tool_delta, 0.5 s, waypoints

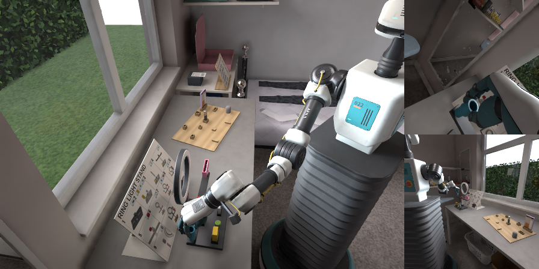R -69 789 464, -16 99 -1, -93 -16 -32, 14, tips 1 31 124, 26 55 126, 7 65 130, -10 43 56, -22 41 51. Base. Camera 1002, -3 63 78, 100 4 0

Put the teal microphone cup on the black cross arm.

R497501502513503498505t500496500i500503500m499503500r500500500l500500500 B500500500
